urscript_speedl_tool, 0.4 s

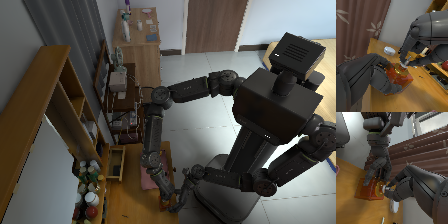R -15 955 313, -17 88 -44, 91 -2 -40, 5, tips 13 25 104, 13 48 106, 6 38 53, -9 36 47, -18 35 43. L -5 1010 315, -91 41 -12, -13 1 99, 52, tips 13 -10 105, 17 -75 107, 4 -74 106, -10 -75 102, -23 -72 92. Base. Camera 1805, 0 75 66, 100 0 0

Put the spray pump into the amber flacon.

speedl(in_tool([0.009, -0.024, -0.079, 0.01, 0.09, 0.00]), a=5) # right
rq_move(181) # right
set_thumb([0.000, -0.031, 0.000]) # right
set_index([-0.003, 0.038, -0.002]) # right
set_middle([0.000, -0.003, 0.008]) # right
set_ring([0.000, -0.003, 0.008]) # right
set_little([-0.001, -0.005, 0.012]) # right
speedl(in_tool([0.000, 0.000, 0.000, 0.00, 0.00, 0.00]), a=5) # left
rq_move(138) # left
set_thumb([0.000, 0.000, 0.000]) # left
set_index([0.000, 0.000, 0.000]) # left
set_middle([0.000, 0.000, 0.000]) # left
set_ring([0.000, 0.000, 0.000]) # left
set_little([0.000, 0.000, 0.000]) # left
set_base([0.000, 0.000, 0.000])
